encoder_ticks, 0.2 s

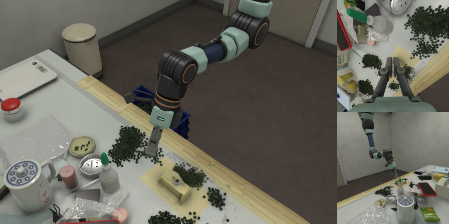R joints 68 4 96 1 -75 59, 181 -428 116, 18 -38 -91, -77 52 -37, 4. Torso joints 366. Base. Camera 647 -597 739, -65 30 -70, 41 91 1
2818,2094,3146,2062,1189,2716,4,366,0,0,2048

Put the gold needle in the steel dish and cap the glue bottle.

2787,2083,3156,2059,1186,2677,17,366,0,0,2048
